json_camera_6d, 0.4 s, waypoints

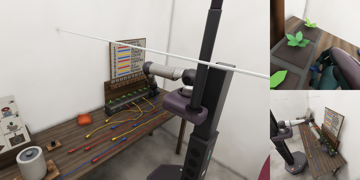R 200 60 1763, -21 78 59, 74 -27 62, 1, tips 17 35 105, 19 58 107, 7 45 63, -10 43 56, -22 41 51. Base. Camera 834, 3 -90 -43
{"arm": {"position": [0.200, 0.060, 1.763], "rotation": [-0.641, -0.562, 0.522, 0.738, -0.266, 0.620], "gripper": 0.001, "thumb": [0.017, 0.035, 0.105], "index": [0.019, 0.058, 0.107], "middle": [0.007, 0.045, 0.063], "ring": [-0.010, 0.043, 0.056], "little": [-0.022, 0.041, 0.051]}, "base": [0.000, 0.000, 0.000]}

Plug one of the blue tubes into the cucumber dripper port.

{"arm": {"position": [0.186, 0.054, 1.770], "rotation": [-0.645, -0.565, 0.514, 0.733, -0.269, 0.624], "gripper": 0.000, "thumb": [0.021, 0.056, 0.093], "index": [0.023, 0.037, 0.093], "middle": [0.007, 0.044, 0.063], "ring": [-0.011, 0.044, 0.055], "little": [-0.021, 0.041, 0.051]}, "base": [0.000, 0.000, 0.000]}
